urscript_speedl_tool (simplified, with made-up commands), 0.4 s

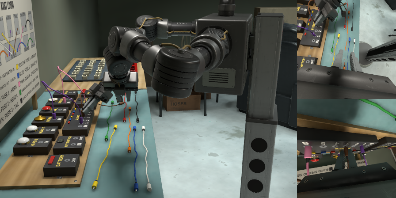R -263 463 1330, -63 65 -43, 57 0 -82, 12. L -90 354 1154, 3 77 64, 100 0 -5, 23. Base. Camera 536, 0 30 95, 100 1 0

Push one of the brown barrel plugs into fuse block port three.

right: speedl(in_tool([0.016, 0.000, 0.015, 0.00, 0.00, 0.00]), a=5)
right: rq_move(255)
left: speedl(in_tool([0.000, 0.000, 0.000, 0.00, 0.00, 0.00]), a=5)
left: rq_move(203)
set_base([0.000, 0.000, 0.000])
